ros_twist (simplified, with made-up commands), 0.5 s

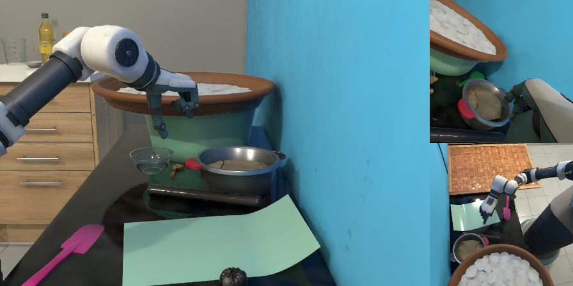R 530 -295 199, 29 18 -94, 86 37 34, 41, tips 15 8 125, 15 86 126, 6 44 74, -10 40 66, -22 39 60. Camera 231 -1044 388, 44 85 -28, 89 -45 1

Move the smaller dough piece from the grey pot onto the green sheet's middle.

twist: {linear: {x: 0.172, y: 0.068, z: -0.104}, angular: {x: -0.09, y: -0.04, z: 0.27}}
gripper: {position: 0.041}
thumb: {thumb_x: 0.000, thumb_y: 0.000, thumb_z: 0.000}
index: {index_x: 0.000, index_y: 0.000, index_z: 0.000}
middle: {middle_x: 0.000, middle_y: 0.000, middle_z: 0.000}
ring: {ring_x: 0.000, ring_y: 0.000, ring_z: 0.000}
little: {little_x: 0.000, little_y: 0.000, little_z: 0.000}
